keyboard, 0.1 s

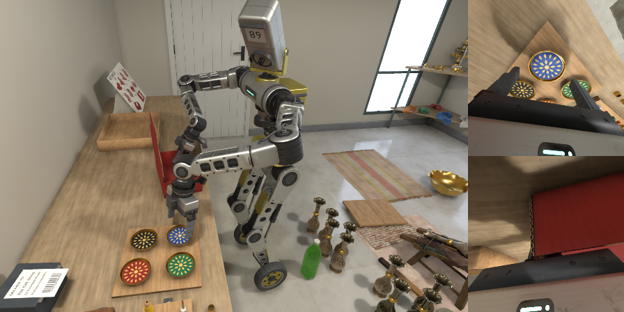R -258 677 1049, -54 82 -20, 37 2 -93, 9. L -153 633 603, -14 98 -11, 64 0 -77, 100. Base. Camera 706, 2 53 85, 100 -3 0

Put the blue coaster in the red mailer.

R> x2 L> f12
